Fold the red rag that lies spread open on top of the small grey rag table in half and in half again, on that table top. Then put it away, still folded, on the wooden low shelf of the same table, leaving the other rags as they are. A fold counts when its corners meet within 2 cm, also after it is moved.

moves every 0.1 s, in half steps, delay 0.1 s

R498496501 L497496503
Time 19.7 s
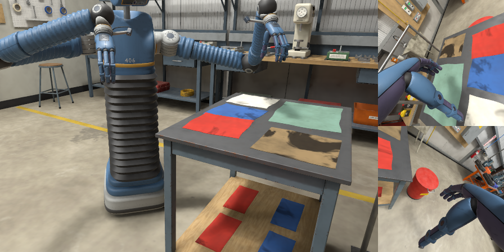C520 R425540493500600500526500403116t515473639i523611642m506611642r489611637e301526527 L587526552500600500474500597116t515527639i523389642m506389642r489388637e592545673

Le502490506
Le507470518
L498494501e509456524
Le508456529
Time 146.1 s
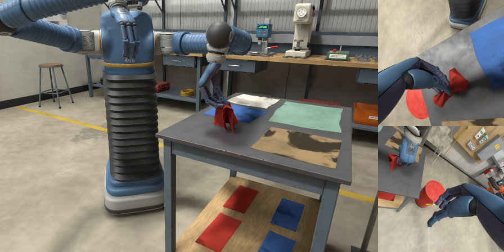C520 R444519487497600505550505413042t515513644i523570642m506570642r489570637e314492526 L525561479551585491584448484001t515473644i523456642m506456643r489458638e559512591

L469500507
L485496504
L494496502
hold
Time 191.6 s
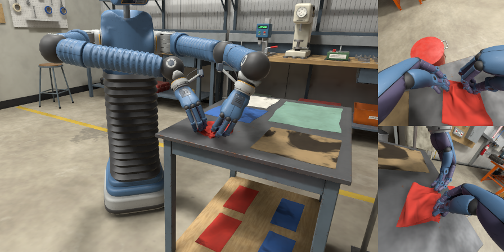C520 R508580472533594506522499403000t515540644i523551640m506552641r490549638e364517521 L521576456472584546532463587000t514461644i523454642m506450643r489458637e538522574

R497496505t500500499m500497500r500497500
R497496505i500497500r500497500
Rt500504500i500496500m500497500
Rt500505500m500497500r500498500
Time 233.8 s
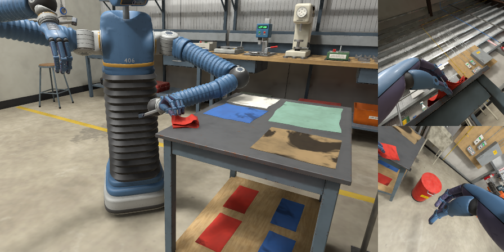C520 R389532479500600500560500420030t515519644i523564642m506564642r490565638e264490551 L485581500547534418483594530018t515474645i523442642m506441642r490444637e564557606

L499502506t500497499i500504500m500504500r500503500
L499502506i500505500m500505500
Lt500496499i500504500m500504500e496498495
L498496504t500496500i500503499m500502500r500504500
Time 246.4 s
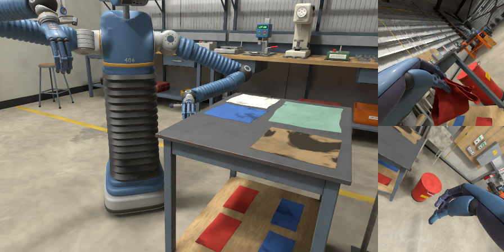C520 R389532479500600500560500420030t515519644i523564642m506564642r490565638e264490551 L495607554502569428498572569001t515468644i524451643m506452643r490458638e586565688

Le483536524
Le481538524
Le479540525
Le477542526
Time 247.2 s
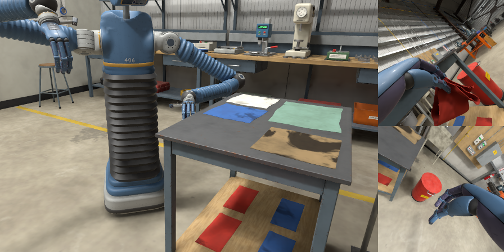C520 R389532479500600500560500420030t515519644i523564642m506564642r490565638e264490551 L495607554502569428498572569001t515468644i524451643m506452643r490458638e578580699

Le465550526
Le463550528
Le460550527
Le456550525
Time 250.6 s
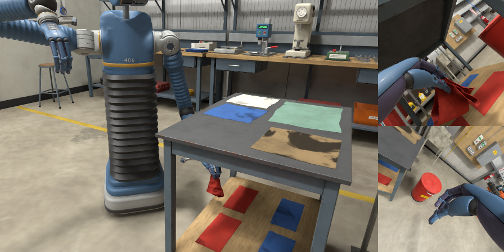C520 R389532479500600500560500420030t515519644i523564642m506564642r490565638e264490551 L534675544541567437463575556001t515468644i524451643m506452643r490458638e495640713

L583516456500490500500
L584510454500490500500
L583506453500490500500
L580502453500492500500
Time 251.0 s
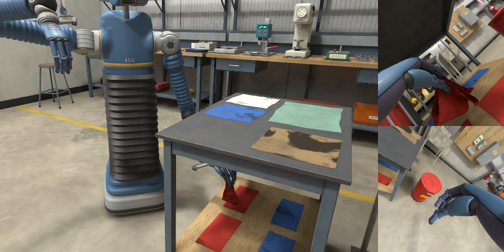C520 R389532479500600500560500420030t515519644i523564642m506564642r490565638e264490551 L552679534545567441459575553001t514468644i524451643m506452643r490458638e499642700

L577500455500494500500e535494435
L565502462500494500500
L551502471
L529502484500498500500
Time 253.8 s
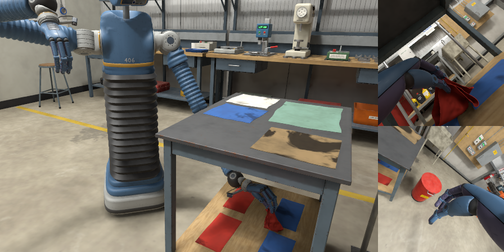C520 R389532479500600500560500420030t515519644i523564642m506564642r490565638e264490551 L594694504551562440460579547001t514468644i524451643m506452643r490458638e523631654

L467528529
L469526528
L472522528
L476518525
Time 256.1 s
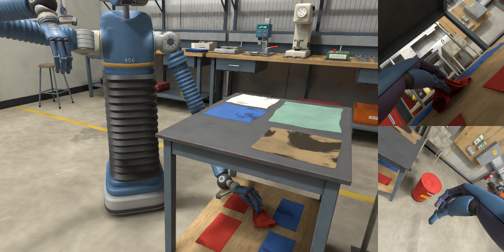C520 R389532479500600500560500420030t515519644i523564642m506564642r490565638e264490551 L583708521551562440460579547001t514468644i524451643m506452643r490458638e520635667

L498506510
hold
hold
L494498499
L489498499
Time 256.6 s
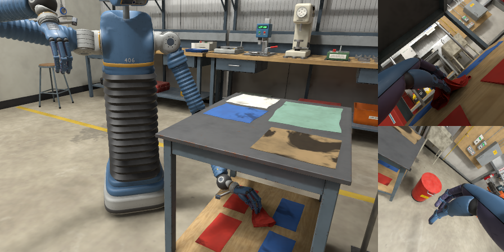C520 R389532479500600500560500420030t515519644i523564642m506564642r490565638e264490551 L583709522551562440460579547001t514468644i524451643m506452643r490458638e520635669

L482500494497500500500
L477502488
L475502485499500498500
L475502485
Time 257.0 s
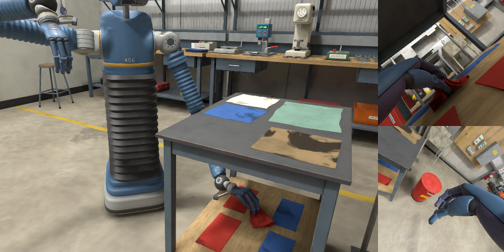C520 R389532479500600500560500420030t515519644i523564642m506564642r490565638e264490551 L579710521551561440460579546001t514468644i524451643m506452643r490458638e518636667

L477502485
L480502488497500500500
L486500493
L492500499
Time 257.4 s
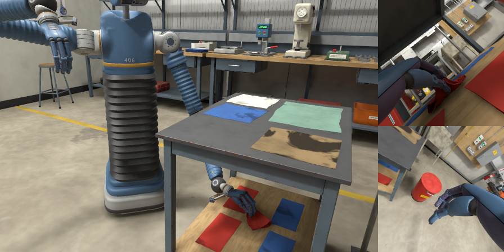C520 R389532479500600500560500420030t515519644i523564642m506564642r490565638e264490551 L574711517552560439460580545001t514468644i524451643m506452643r490458638e515636664

hold
hold
hold
L503496500t501484499i497509496m500506497r500499500
L503494500t501490499i498505497m500503497r500496500
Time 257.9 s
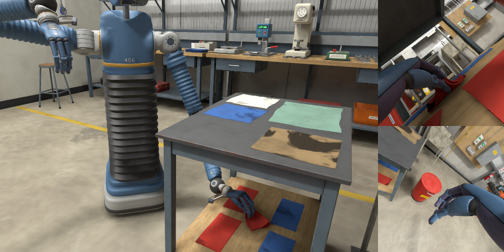C520 R389532479500600500560500420030t515519644i523564642m506564642r490565638e264490551 L573711517552560439461580545001t514468644i524451643m506452643r490458638e515636664

L502492499t501500500i499497499m500496498r500491499
L500492500501500502500i500498499m500498499r500492500
L498492501t501504500i500496499m500496499r500491500
L497492503503500500500t500503500i500498500m500498500r500496500e488506502
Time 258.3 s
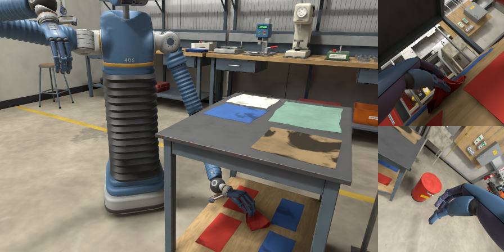C520 R389532479500600500560500420030t515519644i523564642m506564642r490565638e264490551 L574710517552561439460580546004t515468644i523448642m506448642r490450637e515637665

L494492502504500502500t500506501i500495500m500496500r500495500
L494492505503500503500t500503500i500499500m500499500r500498500
L492490506503500503500t500505500i500497500m500496500r500495500
L489492509503500503500t500502500m500498500r500497500
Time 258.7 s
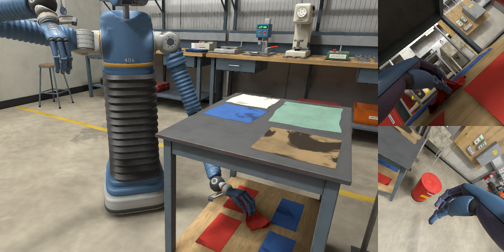C520 R389532479500600500560500420030t515519644i523564642m506564642r490565638e264490551 L573710518551562441459578547013t515472644i523444642m506445642r490445637e513638666

L488494510504500505500t500505500i500495500m500495500r500495500
L489494509t500508500i500493500m500493500r500493500
L494494505501500502500
L497496503
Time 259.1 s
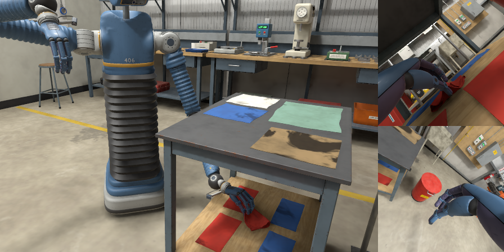C520 R389532479500600500560500420030t515519644i523564642m506564642r490565638e264490551 L570709520549565442457576549025t515478644i523438642m506438642r489437637e511639670

hold
hold
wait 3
L498500501
hold
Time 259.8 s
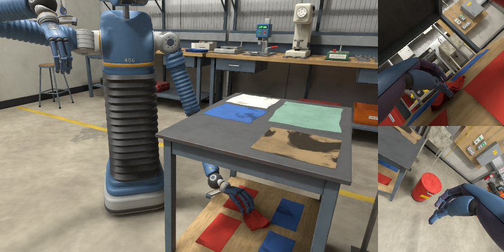C520 R389532479500600500560500420030t515519644i523564642m506564642r490565638e264490551 L570709520549565442457576549030t515481644i523436642m506436642r489435637e510639670

L500498500
hold
L501496502
Lt500501500i500499500m500499500r500499500
L495496504
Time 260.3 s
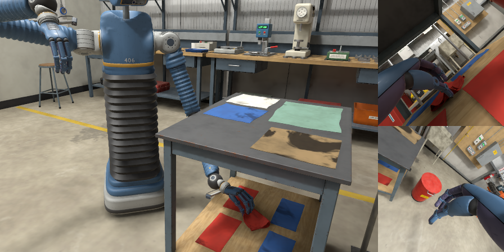C520 R389532479500600500560500420030t515519644i523564642m506564642r490565638e264490551 L570709520549565442457576549030t515481644i523436642m506436642r489435637e510639670

L491496508501500502500
L485496510503500503500t500502500i500498500m500498500r500498500
L482492510504500505500t500501500i500499500m500499500r500499500
L482490510509500508500t500503500i500497500m500497500r500498500
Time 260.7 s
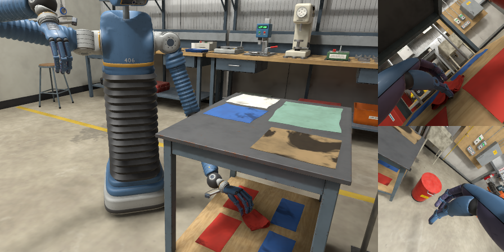C520 R389532479500600500560500420030t515519644i523564642m506564642r490565638e264490551 L568709521549566443456575550032t515482644i523435642m506435642r489434637e509640672

L482490510513500510500t500501500i500499500m500499500
L482484507516500513500t500504500i500497500m500497500r500497500
L488476504518500516500
L491470502520500518500t500503500i500497500m500498500r500498500
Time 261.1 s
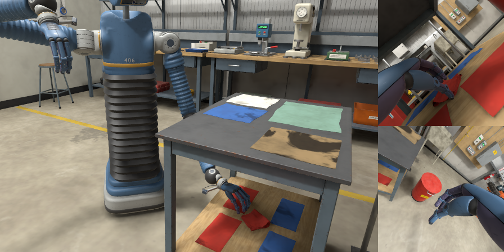C520 R389532479500600500560500420030t515519644i523564642m506564642r490565638e264490551 L563707523542576451450565558039t515485644i523432642m506432642r489431637e499643676

L496466498520500518500m500498500r500498500e534490503
L496468498521500519500t500501500i500498500
L497472500520500518500t500501500i500499500
L497476500516500513500
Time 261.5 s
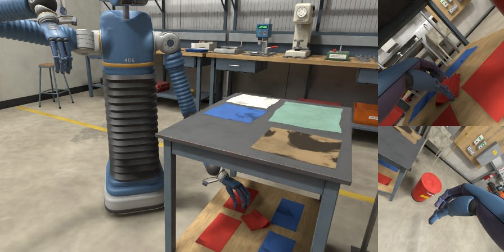C520 R389532479500600500560500420030t515519644i523564642m506564642r490565638e264490551 L562701523532587463443549566043t515488644i523429642m506429642r489429637e510640677

L497486500509500508500
hold
hold
L503496500m500501500
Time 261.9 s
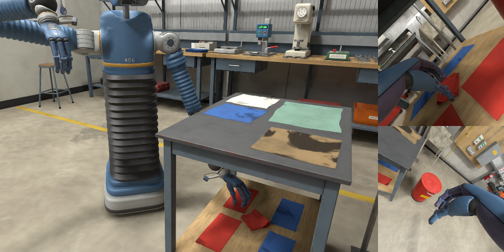C520 R389532479500600500560500420030t515519644i523564642m506564642r490565638e264490551 L561700524528591468441542568044t515488644i523429642m506429642r489428637e514638677

L510496487t500499500i500501500r500502500
L519498466t500495500i500503499m500502499r500504500
L532500441t500499500i500501500m500501500r500501500
L540504423t500497500i500504500m500505500r500503500
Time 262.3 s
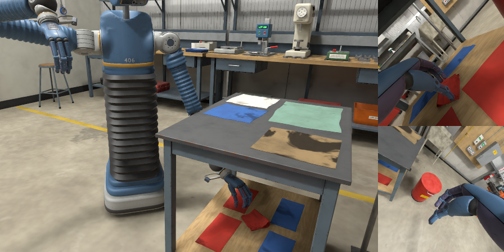C520 R389532479500600500560500420030t515519644i523564642m506564642r490565638e264490551 L564700519528591468441542568040t515486644i523431642m506431642r489431637e514637669

L544510415t500496500r500504500e511478396
L542518422i500505500m500504500
L534522441t500496501i500502500m500501500
L522526461t500491501i499505499m500503499
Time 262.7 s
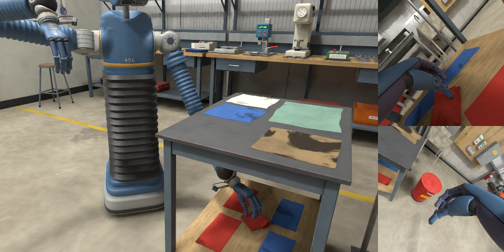C520 R389532479500600500560500420030t515519644i523564642m506564642r490565638e264490551 L573703502528591468441542568031t515482644i523435642m506435642r489435637e516633649

L514526479t500499500i499500500m500501500
L505524491t500502499i500500501
L502518499
L501512502
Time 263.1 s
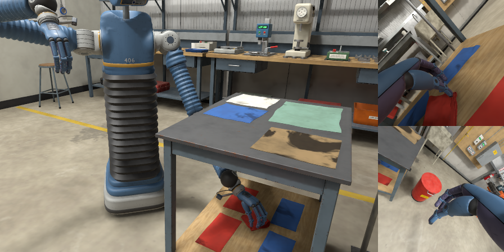C520 R389532479500600500560500420030t515519644i523564642m506564642r490565638e264490551 L575709497527591468441542569029t515480645i523436642m506437642r489435637e513632642

L501506502
Lt500501500
L498490501
L500480503t500502500i500499499m500499500r500499500
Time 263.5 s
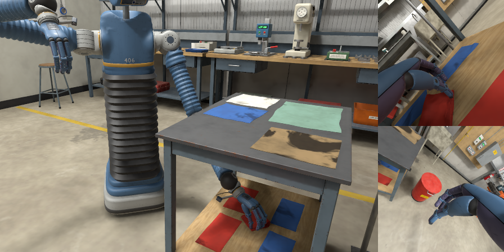C520 R389532479500600500560500420030t515519644i523564642m506564642r490565638e264490551 L575711497528591468441542568029t515481644i523436643m506436642r489435637e513632642

L498464507m500498500
L494452515i500499500
L481450534t500503500i500497500m500496500r500497500e520508556
L467456555t500502500i500498500m500498500r500498500
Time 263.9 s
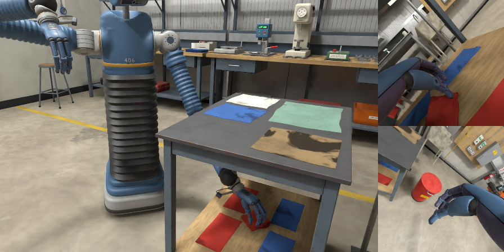C520 R389532479500600500560500420030t515519644i523564642m506564642r490565638e264490551 L574703499528591468441542568032t515482644i523435642m506435642r489434637e516633650

L457468574t500505500i500495500m500496500r500495500
L452476580t500502500i500498500m500499500r500498500
L454486579t500505500i500496500m500496500r500496500
L460492568e489510571
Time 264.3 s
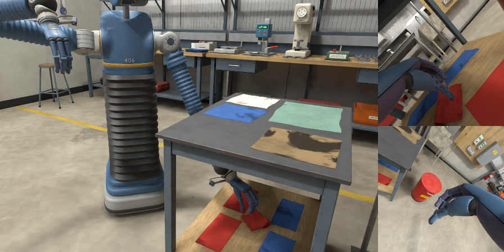C520 R389532479500600500560500420030t515519644i523564642m506564642r490565638e264490551 L565697515528591468441542568040t515486644i523431642m506431642r489430637e515638670

L478494539
L493496514
hold
hold
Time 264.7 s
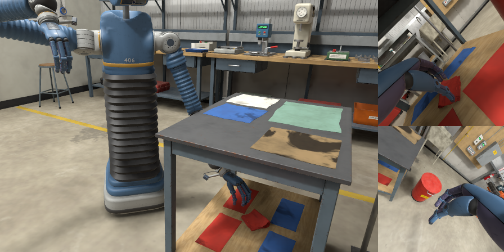C520 R389532479500600500560500420030t515519644i523564642m506564642r490565638e264490551 L561697522528591468441542568046t515490644i523428642m506428642r489428637e514638676

L487486513499502498500t500502499i500497500m500497500r500497500
L472472528497506500500
L455460549496510498500t500505499i500495500m500495500r500495500
L445452563493514495500t500502500i500499500m500499500r500499500
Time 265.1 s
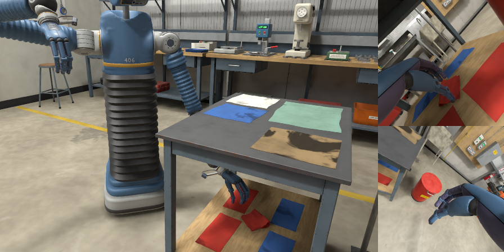C520 R389532479500600500560500420030t515519644i523564642m506564642r490565638e264490551 L557693526527590466443544569050t515491644i523426642m506425642r489425638e514638684

L440446575492518494500t500505499i500496500m500497500r500496500e510488600
L441442576489520493500t500502500i500499500m500499500r500499500e518480604
L445444568491520495500t500505499i500495500m500495500r500495500
L451450560492518496500t500502500i500499500m500499500r500499500
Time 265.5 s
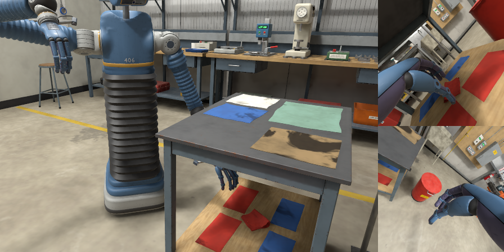C520 R389532479500600500560500420030t515519644i523564642m506564642r490565638e264490551 L544682540527586457454550573057t515495643i523422642m506422642r489422637e517635705

L459454554492516496500t500504499i500496500m500496500r500496500
L462456552492514496500t500502500i500499500m500499500r500499500
L465458546493514498500t500505499i500495500m500495500r500495500
L469462538495512497500t501507499i500493500m500493500r500493500
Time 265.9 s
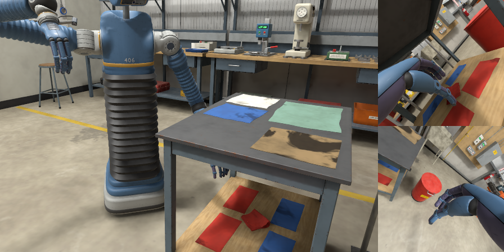C520 R389532479500600500560500420030t515519644i523564642m506564642r490565638e264490551 L535672551524583450464556575064t514498643i523419642m506419642r489418637e518630720

L482476522496508498500t501507499i500493500r500493500
Le508494506
hold
hold
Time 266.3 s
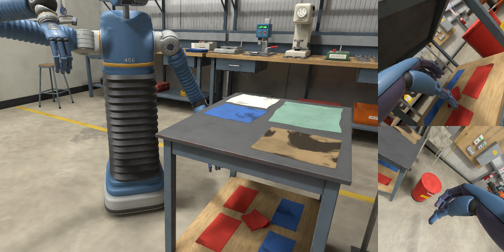C520 R389532479500600500560500420030t515519644i523564642m506564642r490565638e264490551 L532668555522582447468558575079t515506642i523412642m507412642r489411637e520628723

hold
hold
hold
hold
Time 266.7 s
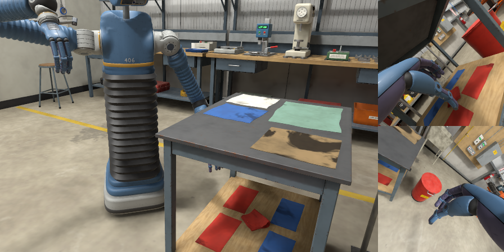C520 R389532479500600500560500420030t515519644i523564642m506564642r490565638e264490551 L532668555522582447468558575079t515506642i523412642m507412642r489411637e520628723

hold
hold
hold
hold
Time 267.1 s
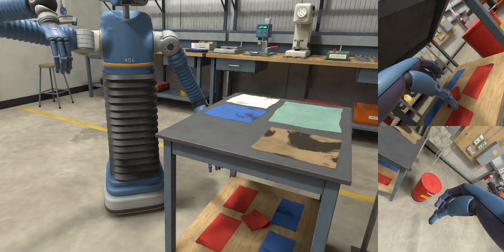C520 R389532479500600500560500420030t515519644i523564642m506564642r490565638e264490551 L532668555522582447468558575079t515506642i523412642m507412642r489411637e520628723

done
